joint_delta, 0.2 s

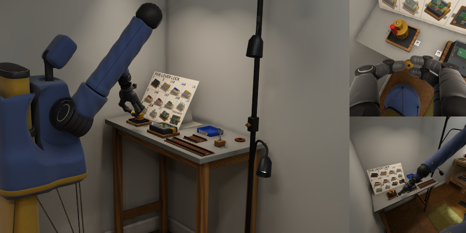R joints 146 13 -122 133 -36 0 -85, 581 122 955, 40 32 -86, 43 -89 -14, 8, tips 0 -17 158, 15 14 160, -15 13 160. Torso joints 467. Base. Camera -837 -2288 1658, 56 79 -25, 82 -57 1

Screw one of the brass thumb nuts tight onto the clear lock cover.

R512497469434485674276492t500505498i500494497m500495498 B500500500
